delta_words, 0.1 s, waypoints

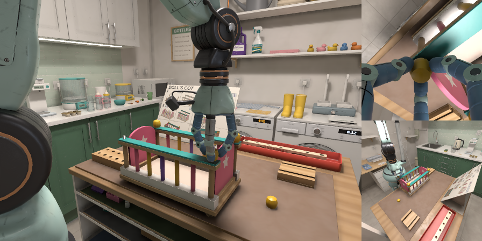R 69 182 437, 1 100 0, 28 0 96, 21, tips 0 -19 146, 16 9 145, -16 8 146. Base. Camera 354, 0 24 97, 100 1 0

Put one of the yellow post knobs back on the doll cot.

R left 2 down 1 away 1 cw 40 close 14t500513494i488493494m514491493 B500500500
